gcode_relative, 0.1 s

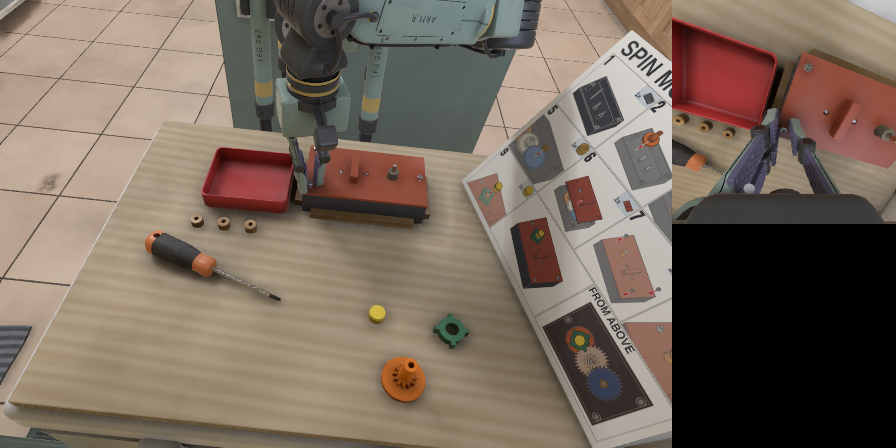R 591 65 80, 0 0 -100, -38 93 0, 14. Base. Camera 1032 135 516, -63 -3 -78, -14 99 7

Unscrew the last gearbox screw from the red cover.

G91 G1 X-0.2 Y1.5 Z0.2 A0.0 B0.1 C-12.9 S13.6
